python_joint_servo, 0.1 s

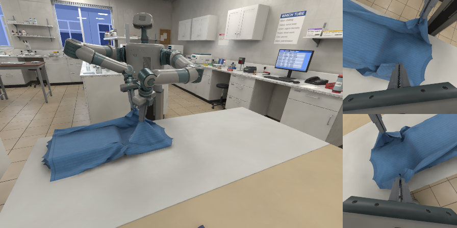R joints 99 12 -116 137 -134 71 -47, 450 45 153, 41 29 -87, 12 -96 -26, 6. L joints 81 32 -81 75 -79 94 -69, 659 181 167, -25 -22 -94, -91 40 15, 3. Torso joints 748. Base. Camera 1466 484 555, -91 -15 -38, -18 98 4
right.servo_j([1.722, 0.212, -2.020, 2.391, -2.341, 1.236, -0.814])
right.gripper.move(0.006)
left.servo_j([1.407, 0.559, -1.407, 1.306, -1.386, 1.640, -1.210])
left.gripper.move(0.003)
torso.move(0.748)
base.move(0.000, 0.000, 0.000)

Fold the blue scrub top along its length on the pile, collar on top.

right.gripper.move(0.007)
left.servo_j([1.359, 0.578, -1.401, 1.404, -1.374, 1.595, -1.145])
left.gripper.move(0.006)
base.move(0.000, 0.000, 0.001)
